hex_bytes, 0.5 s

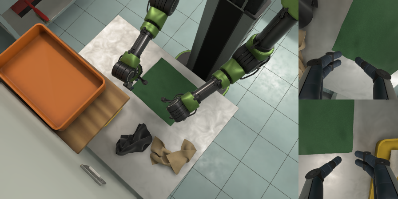R -85 1243 458, -7 99 -8, -61 -11 -78, 32, tips 0 -25 146, 12 24 147, -12 24 146. L 124 1252 311, -5 100 -6, 35 8 93, 32, tips 0 25 146, 12 -24 147, -12 -24 146. Base. Camera 2141, 0 96 28, 100 0 0

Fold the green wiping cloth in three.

88178A98382F7FA929BF580080080080080080080080080082C70190C802816BCDBF8800800800800800800800800800800800800
